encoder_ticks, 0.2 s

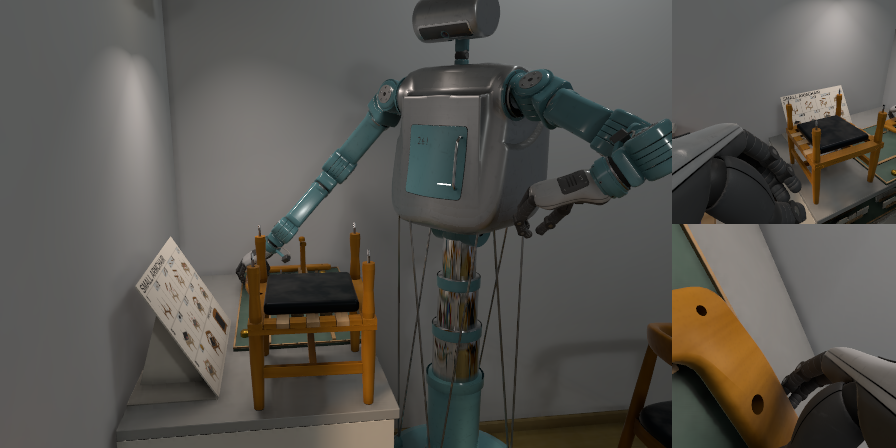R joints 14 44 -41 52 -3 -39 67, 353 -586 794, -20 -35 -91, 86 -51 1, 53, tips 15 13 124, 23 81 125, 6 81 125. L joints 46 64 -23 47 114 -100 -44, 404 493 1174, -29 -53 -80, -83 55 -6, 8, tips 15 -35 124, 24 -58 125, 6 -59 125. Torso joints 492. Base. Camera 1216 1009 1387, -59 -78 -22, -79 61 -1
2202,2549,1579,2640,2009,1610,2807,53,15,13,124,23,81,125,6,81,125,2568,2774,1785,2582,3341,913,1550,8,15,-35,124,24,-58,125,6,-59,125,492,0,0,2048

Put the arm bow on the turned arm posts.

2193,2565,1582,2671,2019,1593,2803,39,18,52,113,22,59,121,5,61,120,2568,2774,1785,2583,3341,913,1550,8,15,-35,124,24,-58,125,6,-59,125,492,0,0,2048
